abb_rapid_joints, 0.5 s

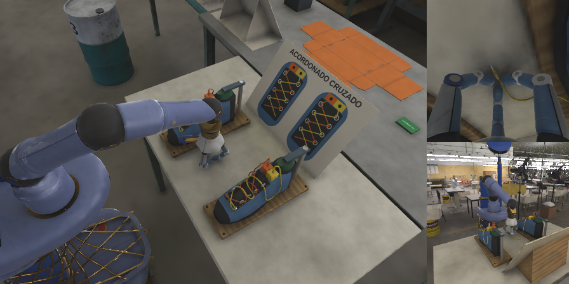R joints 43 50 46 90 -41 58 -17, 563 -112 9, -1 0 -100, 84 54 -1, 14, tips 0 -15 133, 13 8 132, -13 7 132. Torso joints 454. Base. Camera 282 -612 856, 31 53 -79, 86 -51 0
MoveAbsJ [42.6,50.4,46.0,89.8,-41.0,58.1,-17.0], vmax, fine, tool0;
g_MoveTo 14.4;
Set_thumb [0.0,-15.4,132.7];
Set_index [13.3,7.6,132.4];
Set_middle [-12.9,7.4,132.4];
Set_torso [454.3];
Set_base [0.0,0.0,0.0];

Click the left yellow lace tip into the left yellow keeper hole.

MoveAbsJ [42.3,51.0,45.4,90.3,-41.5,56.9,-16.6], vmax, fine, tool0;
g_MoveTo 14.1;
Set_thumb [0.0,-15.5,132.7];
Set_index [13.4,7.7,132.4];
Set_middle [-13.0,7.4,132.4];
Set_base [0.1,-0.1,0.0];
